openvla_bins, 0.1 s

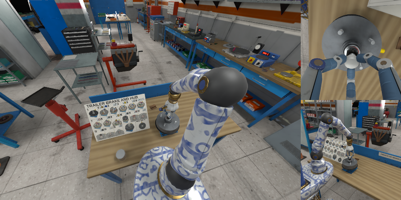R 143 108 744, 0 70 72, -1 -72 70, 24, tips 0 -18 146, 18 11 146, -17 10 146. Base. Head -15 46. Camera 1616, 0 -70 -72

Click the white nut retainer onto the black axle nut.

128 129 130 130 128 128 16 128 128 128 127 128 128 128 128 127 128 128 128 128 128
